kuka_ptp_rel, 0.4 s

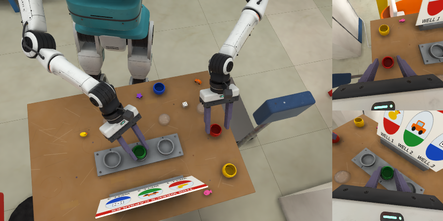R joints 57 -9 -61 59 -142 60 9, 597 184 46, 42 47 -78, 74 -67 0, 46. L joints 38 85 -57 113 -131 55 60, 484 469 50, 52 17 -84, 31 -95 0, 67. Torso joints 373. Base. Camera 835 212 925, -42 6 -91, -5 99 9

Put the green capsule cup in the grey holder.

R: PTP_REL {A1 -0.39, A2 0.09, A3 -0.21, A4 -0.17, A5 -0.14, A6 -0.51, A7 -0.06}
R: GRIP(43.8)
L: PTP_REL {A1 -1.41, A2 -1.35, A3 -0.85, A4 -1.82, A5 -2.09, A6 -1.82, A7 0.74}
